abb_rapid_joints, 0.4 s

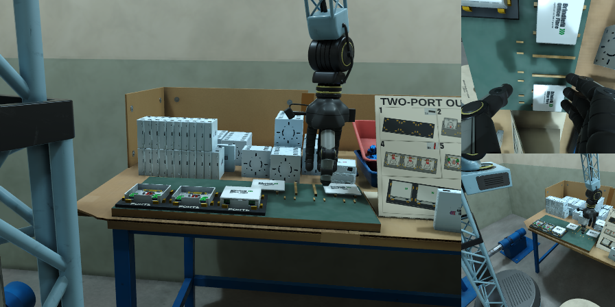R joints 13 74 0 87 1 20 -35, 725 -155 86, -1 0 -100, 93 36 0, 100, tips 0 -63 176, 30 61 178, 0 61 178, -30 61 178. Torso joints 799. Base. Camera -257 -421 339, 86 46 -21, 47 -88 1
MoveAbsJ [13.0,74.1,-0.3,86.6,1.1,19.5,-35.0], vmax, fine, tool0;
g_MoveTo 100.5;
Set_thumb [0.0,-62.7,176.2];
Set_index [30.3,61.1,178.1];
Set_middle [0.0,61.0,178.2];
Set_ring [-30.3,60.7,178.2];
Set_torso [799.0];
Set_base [0.0,0.0,0.0];

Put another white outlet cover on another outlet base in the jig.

MoveAbsJ [15.8,79.4,0.5,74.4,0.3,26.0,-37.0], vmax, fine, tool0;
g_MoveTo 100.7;
Set_thumb [0.0,-62.8,176.2];
Set_index [30.3,60.7,178.1];
Set_middle [0.0,60.7,178.2];
Set_ring [-30.3,60.6,178.3];
